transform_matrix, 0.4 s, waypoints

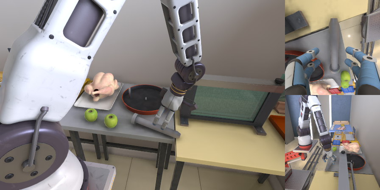R 634 -256 75, 8 25 -96, -96 29 0, 69, tips 18 -43 147, 18 43 147, -18 43 147, -18 -43 147. Base. Camera 116 -235 520, 83 11 -55, 15 -99 3
matrix: -0.275 -0.958 0.078 0.634 -0.925 0.286 0.252 -0.256 -0.264 -0.003 -0.965 0.075; gripper: 0.069; thumb: 0.018 -0.043 0.147; index: 0.018 0.043 0.147; middle: -0.018 0.043 0.147; ring: -0.018 -0.043 0.147
base: 0.000 0.000 0.000

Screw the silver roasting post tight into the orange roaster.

matrix: -0.266 -0.961 0.074 0.628 -0.930 0.276 0.244 -0.247 -0.255 -0.004 -0.967 0.044; gripper: 0.052; thumb: 0.018 -0.033 0.147; index: 0.018 0.033 0.147; middle: -0.018 0.033 0.147; ring: -0.018 -0.033 0.147
